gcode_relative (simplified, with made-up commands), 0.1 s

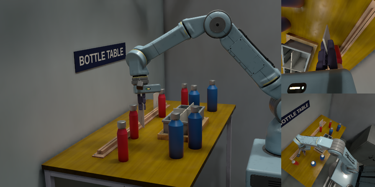R 589 149 174, -11 17 -98, 82 58 1, 2. Base. Camera 79 1335 515, 39 -90 -22, -92 -39 -4

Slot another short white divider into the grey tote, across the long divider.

G91 G1 X-12.1 Y-12.0 Z3.0 A0.0 B0.2 C4.0 S0.0
